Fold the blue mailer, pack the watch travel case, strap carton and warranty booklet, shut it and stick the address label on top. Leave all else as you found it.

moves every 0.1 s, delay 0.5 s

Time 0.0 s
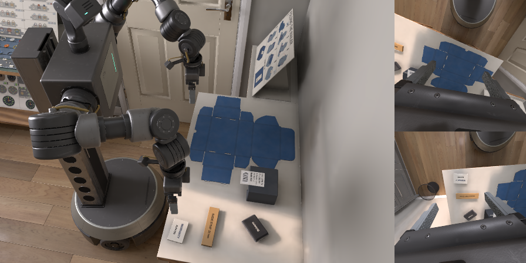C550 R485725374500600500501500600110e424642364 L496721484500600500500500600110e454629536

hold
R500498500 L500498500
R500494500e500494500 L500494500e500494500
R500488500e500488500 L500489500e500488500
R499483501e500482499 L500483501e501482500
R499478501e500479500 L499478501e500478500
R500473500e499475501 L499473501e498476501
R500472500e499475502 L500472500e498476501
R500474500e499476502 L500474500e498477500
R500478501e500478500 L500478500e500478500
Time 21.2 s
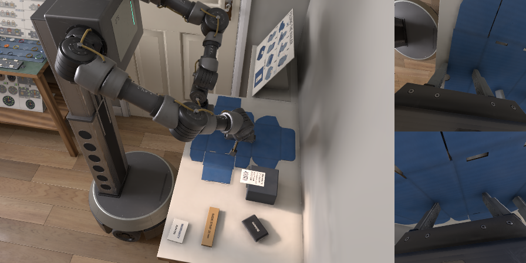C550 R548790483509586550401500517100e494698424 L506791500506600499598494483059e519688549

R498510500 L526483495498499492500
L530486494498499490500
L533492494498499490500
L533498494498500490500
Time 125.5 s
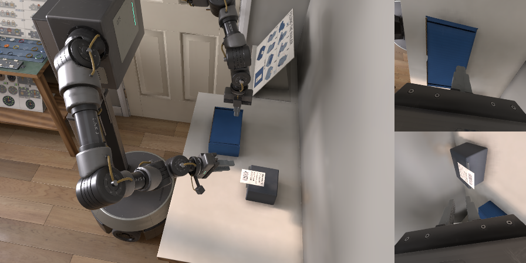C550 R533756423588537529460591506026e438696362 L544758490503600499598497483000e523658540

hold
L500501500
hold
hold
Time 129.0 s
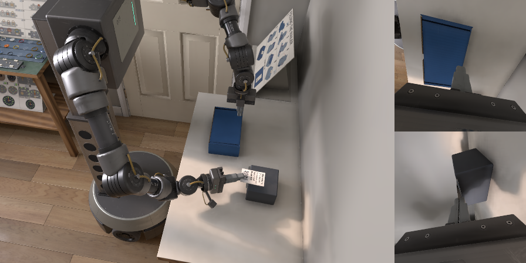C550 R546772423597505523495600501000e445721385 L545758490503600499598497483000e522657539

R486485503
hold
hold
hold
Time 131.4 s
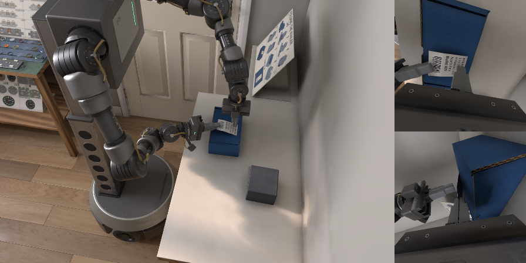C550 R524770484595513529486599502000e443737410 L540769482503600499599497485000e519666532

L500507500
hold
L500506500
hold
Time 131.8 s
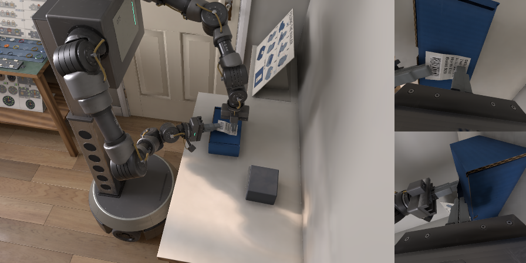C550 R525770484595513529486599502000e443737410 L540774482503600499599497485000e516672530

R499500499
R499499499500500500513
R499497499
R498495500
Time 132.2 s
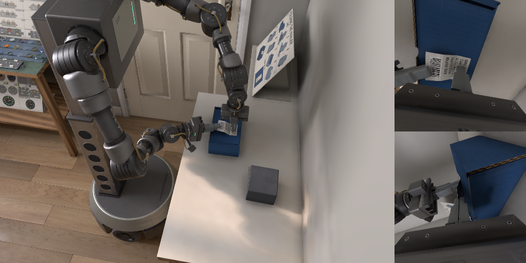C550 R525770484595513529486599502000e443737410 L540774482503600499599497485000e516673530

R498496500
R494497501 L500506500500500500500
R488498501
R479497503
R472497504e486505499
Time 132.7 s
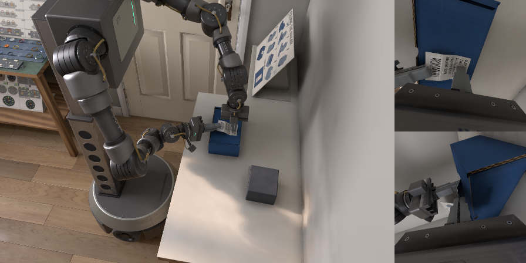C550 R525769484595513529486599502010e443737410 L540774482503600499599497485000e516673530

R468495499e484503494 L499502500
R467491487 L498494500
R465488478e470496476 L492487501
R464487474e464494473 L483483503
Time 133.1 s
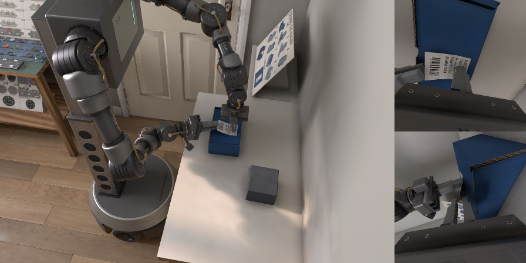C550 R522768484595513529486599502013e441737409 L540774482504600499599496485000e516673530

R471489480 L475489504500500500521
R485494490 L475500504
L482510504
L491514502
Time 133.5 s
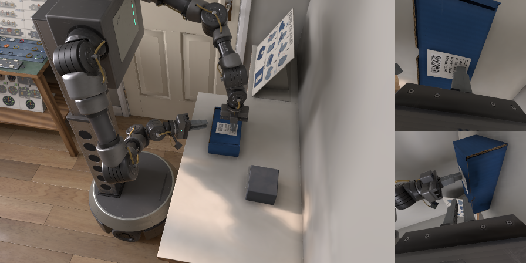C550 R511766484595513529486599502013e434738406 L539774482503600499599496485000e517672531

L497511501
L498508500
L499506500
L500505500
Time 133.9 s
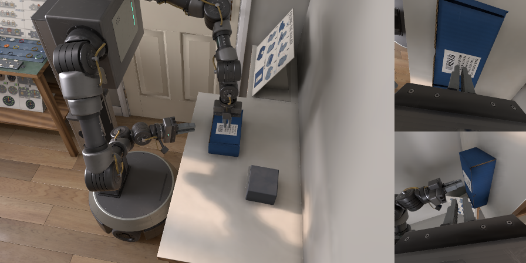C550 R498761475595513529486599502013e424736398 L531770483504600499599496485013e519669535

L500505500
hold
hold
R499498495500500500514 L500494500
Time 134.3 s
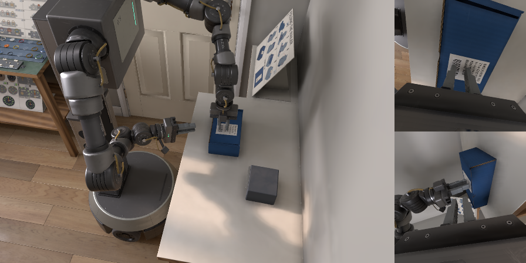C550 R498762475595513529486599502013e424736398 L528774484503600499599497485021e519672535

R498496490500500500528 L501482502500500500512
R497495488 L503467511e511472515
R496495488500500500534 L503459523500500500535
R496495489 L505460535
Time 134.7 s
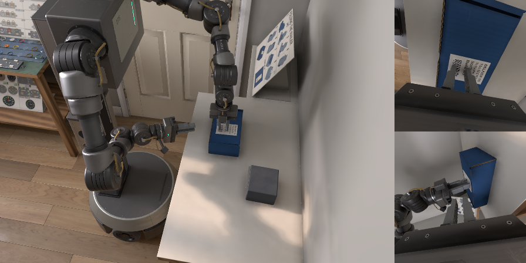C550 R498762475595513529486599502013e424736398 L528775484504600499599496485021e518673535

R496496489500500500520 L506466543500500501533
R497496489 L507471546
R497496489 L507474544
R498497493 L504483529
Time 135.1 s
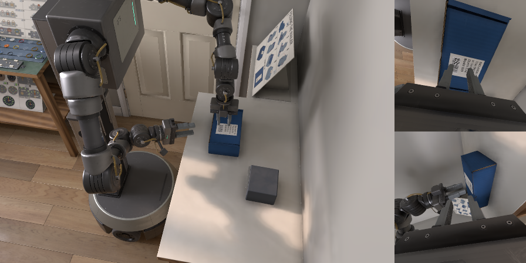C550 R497760472595513529486599502036e423734395 L529768485504600499599496485032e521668538

L501493512
hold
hold
hold
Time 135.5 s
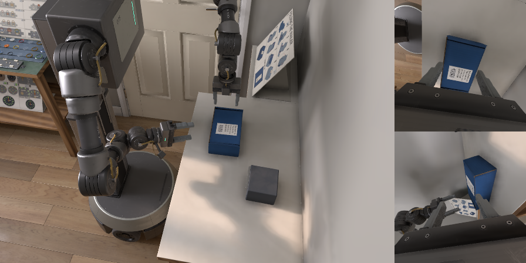C550 R496759467595513529486599502070e421731390 L531754501504600499599496485080e527656555

hold
hold
hold
hold
